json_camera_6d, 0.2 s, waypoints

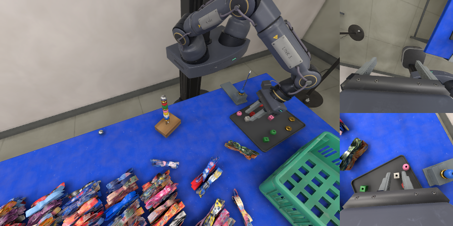R 347 7 663, -43 57 70, -8 -80 60, 30. L 766 -496 646, 8 59 80, -86 45 -25, 110. Base. Camera 607, -8 -59 -80
{"right": {"position": [0.347, 0.007, 0.663], "rotation": [-0.898, -0.201, -0.393, -0.082, -0.798, 0.596], "gripper": 0.030}, "left": {"position": [0.766, -0.496, 0.646], "rotation": [0.510, 0.668, -0.542, -0.857, 0.450, -0.251], "gripper": 0.110}, "base": [0.000, 0.000, 0.000]}

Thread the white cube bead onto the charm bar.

{"right": {"position": [0.348, 0.016, 0.675], "rotation": [-0.898, -0.199, -0.392, -0.086, -0.795, 0.601], "gripper": 0.030}, "left": {"position": [0.766, -0.496, 0.646], "rotation": [0.510, 0.668, -0.542, -0.857, 0.450, -0.250], "gripper": 0.110}, "base": [0.000, 0.000, 0.000]}
